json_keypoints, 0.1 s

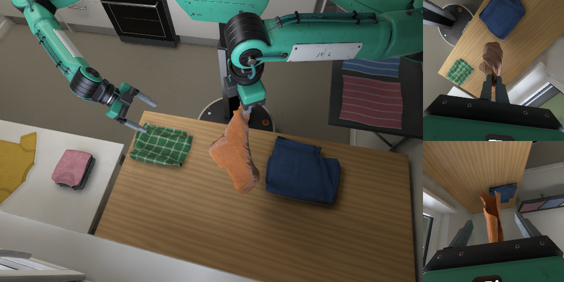R 517 -168 1237, 0 71 -71, -100 0 0, 90. L 539 160 1422, 0 1 -100, 86 50 1, 8. Base. Camera 896 216 1984, -40 -19 -90, -24 97 -9
{"right": {"points": [517.1, -252.7, 1321.4, 572.1, -167.5, 1236.8, 461.8, -167.9, 1236.6]}, "left": {"points": [538.3, 157.9, 1541.6, 550.9, 166.6, 1421.7, 526.7, 152.4, 1421.4]}, "base": [0.0, 0.0, 0.000]}

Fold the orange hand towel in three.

{"right": {"points": [516.9, -251.6, 1321.5, 571.9, -166.4, 1236.9, 461.6, -166.8, 1236.7]}, "left": {"points": [538.1, 159.5, 1540.8, 551.1, 168.3, 1421.0, 526.2, 153.8, 1420.7]}, "base": [0.1, 0.0, 0.000]}
